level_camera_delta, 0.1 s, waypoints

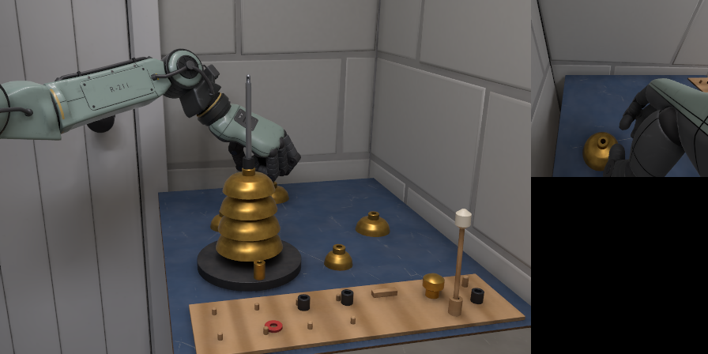R 5 343 1035, 14 91 39, 94 0 -33, 13, tips 22 33 129, 23 79 131, 8 52 89, -13 48 79. Base. Camera 400, 0 32 95, 100 0 0

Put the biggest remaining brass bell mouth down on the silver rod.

R505505507501500499501t500500500i500499499m500500499r500500500 B500500500
